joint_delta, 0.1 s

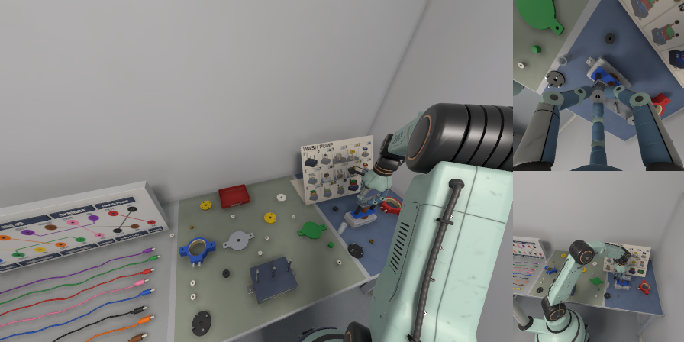R joints 48 28 92 6 55 30, 353 -390 159, 0 0 -100, 17 -99 0, 20, tips 0 -19 146, 14 10 147, -15 8 146. Torso joints 289. Base. Camera 53 183 700, 73 -24 -64, -32 -95 0

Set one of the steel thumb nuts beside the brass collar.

R500500500499499249484t500509496i489492493m512494494 B500500500
